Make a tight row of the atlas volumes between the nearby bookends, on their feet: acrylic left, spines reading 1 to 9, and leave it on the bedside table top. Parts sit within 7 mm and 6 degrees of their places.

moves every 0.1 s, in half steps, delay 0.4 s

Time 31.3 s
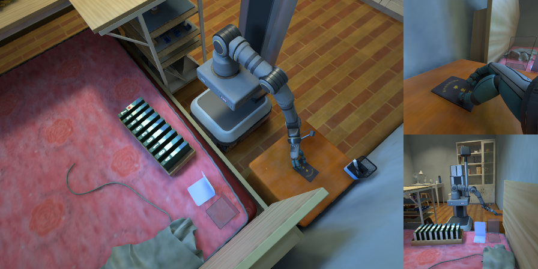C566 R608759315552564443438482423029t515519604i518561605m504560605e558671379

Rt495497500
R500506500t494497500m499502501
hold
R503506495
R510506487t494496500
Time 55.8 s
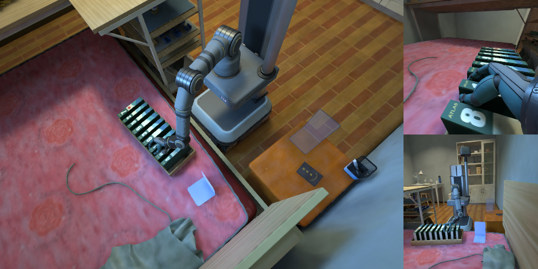C566 R414753337443571459436492577025t513521604i517558605m504559605e476656373

R497500501498498496500t501515495i500492497m500495498
Rt503525491i499486495m500491497
R501494503497496498500t503525490i499484494m500491496
R506486506496498500500t503525490i499483494m500490496
R513468513493498503500
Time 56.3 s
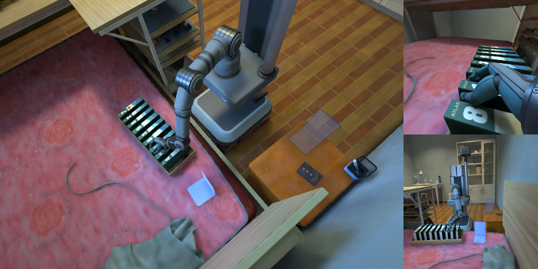C566 R414753337442571459439495579020t513523604i518555605m503556605e475656373

R524444522492500505500
R532420528490500508500
R534402532491500511500
R534388529491500511500
R530372525492500509500
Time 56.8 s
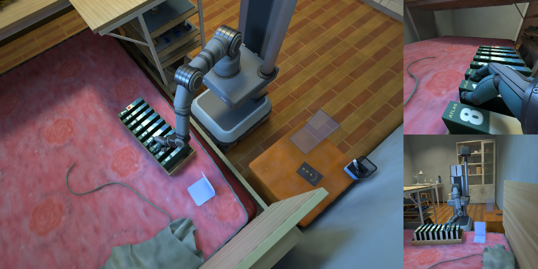C566 R415749339443569456437497578019t512524604i516555605m503556605e476651374

R526362523492500509500
R524356522493500508500
R523354521495502509500
R523358521495502509500
R518376517496502507500
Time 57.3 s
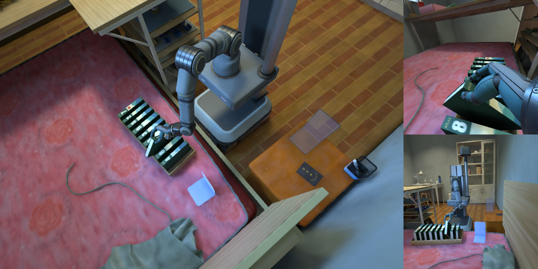C566 R422726345439562451437498578019t512524604i516555605m503556605e481629379

R513406513497500505500
R508440507498500503500
hold
hold
hold
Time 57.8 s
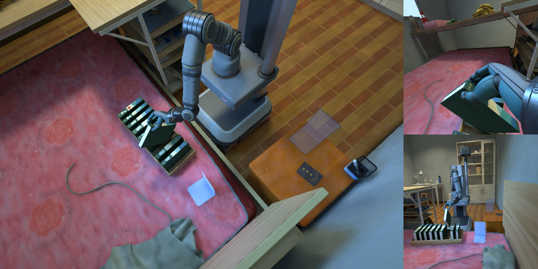C566 R426699348435557450437498578018t512524604i516555605m503556605e490610391

hold
hold
hold
R499498502
hold
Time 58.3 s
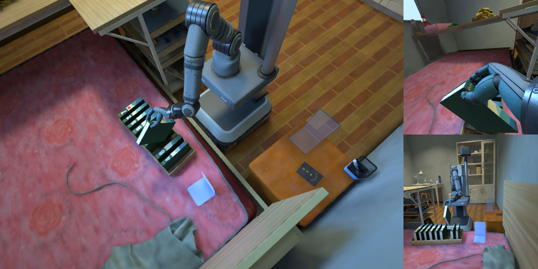C566 R427696349435556449437498578018t512524604i516555605m503556605e492608393

hold
R511490497498498499500
R527482490498492499500
R556466480499486497500
R582452472499478497500
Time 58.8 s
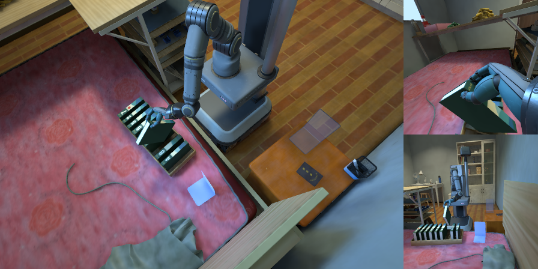C566 R427696349435556449437498578018t512524604i516555605m503556605e492608393

R603446464499472497500
R615444459499468497500
R620450455499466497500
R623454455500466496500
R625460454500466496500
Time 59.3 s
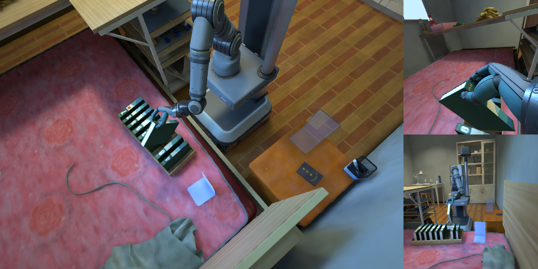C566 R439689344441557442429499571018t512524604i516555605m503556605e499602399

R627464455500464496500
R629468456500464496500
R629472460499464495500
R631478464499464495500
R633482468499464495500
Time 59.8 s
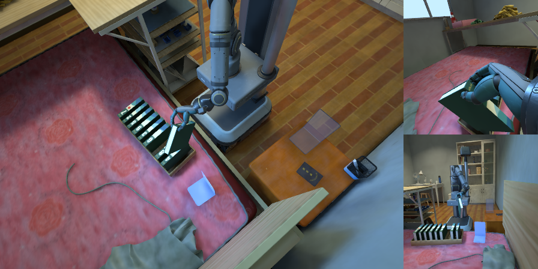C566 R465680334459558430414501551018t512524604i516555605m503556605e509597408

R635488473500462496500
R635490481500462496500
R637494486500464496500
R636498491499464495500
R636504495499464495500
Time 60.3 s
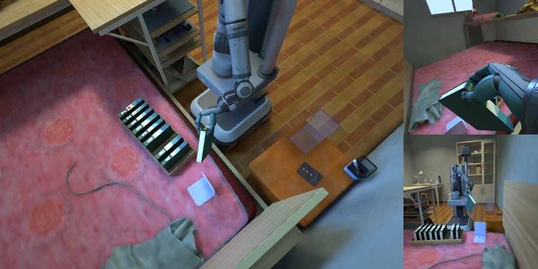C566 R494676327480559421404504528018t512524604i516555605m503556605e514596412

R637506498499464495500
R636510502500466496500
R637512505500468496500
R637516509500468496500
R635518511499470495500
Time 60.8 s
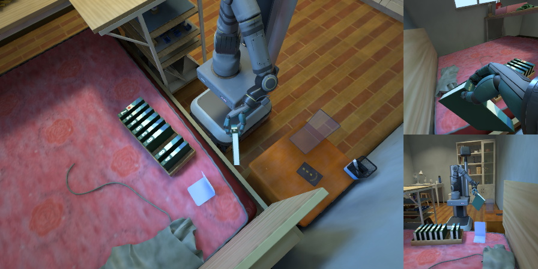C566 R524676324503559419400507502018t512524604i516555605m503556605e517596411

R636520514499470497500
R635522516500472496500
R636524518499472497500
R634526522499474495500
R633528524499474495500
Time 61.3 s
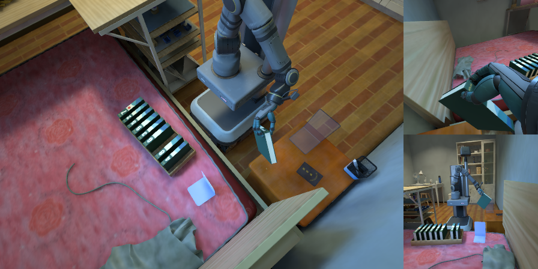C566 R553680326522558422403509480018t512524604i516555605m503556605e521599402

R632530525500476496500
R631532527499476497500
R630534529499478497500
R630538529499480497500
R627540525500482496500
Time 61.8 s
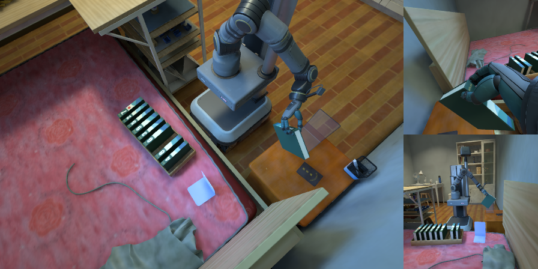C566 R582686331537557427408511462018t512524604i516555605m503556605e531608390

R621544516499486497500
R615548506499488497500
R604550497
R591546492
R568536492
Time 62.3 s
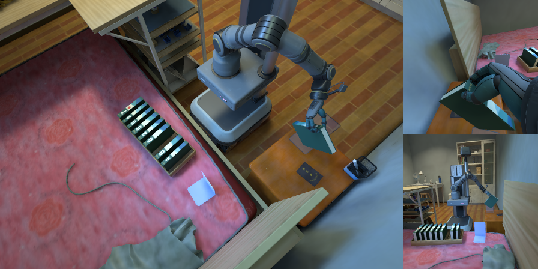C566 R610695336547557433414512450018t512524604i516555605m503556605e546621384

R544522493
R521510496
hold
R501498498
hold
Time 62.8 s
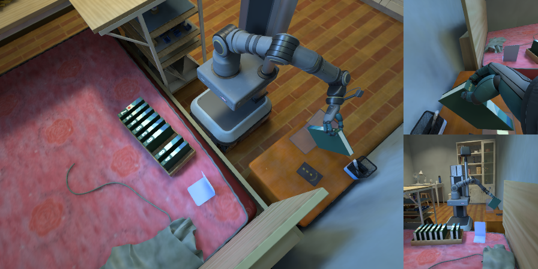C566 R628705335549556434416512448018t512524604i516555605m503556605e559637385

hold
hold
hold
R497494501
hold
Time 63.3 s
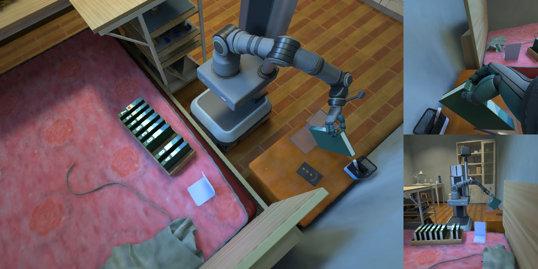C566 R630705335550556434416512447018t511524604i516555605m503556605e560638385

R497492501
hold
hold
hold
R502502508501500498500
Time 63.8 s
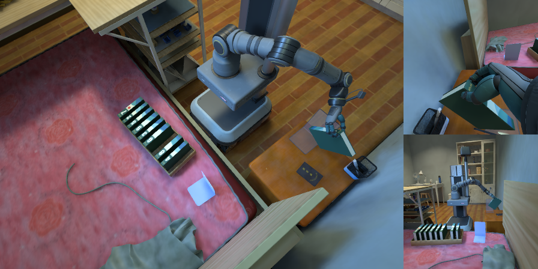C566 R630705335550556434416512447018t511524604i516555605m503556605e560638385

R504508516502500497500
R505516526
R505518531502500497500
R502520527502500497500
R502520520
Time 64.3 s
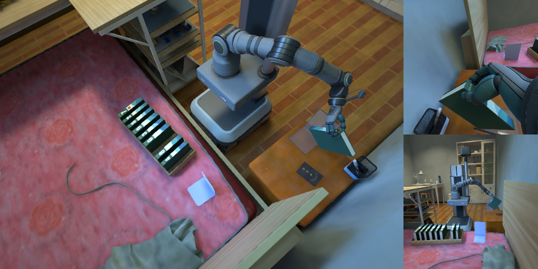C566 R630705336550556434416513447018t511524604i516555605m503556605e560638385

R502518513
R499516509
R487512518501500498500
R474510531
R462508547502498497500
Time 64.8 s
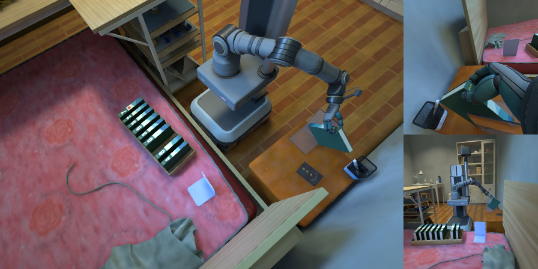C566 R631710341551556435416515447018t511524604i516555605m503556605e562641386

R457510560
R454514566504498498500
R454520566504498498500
R453526563504496498500
R456530562
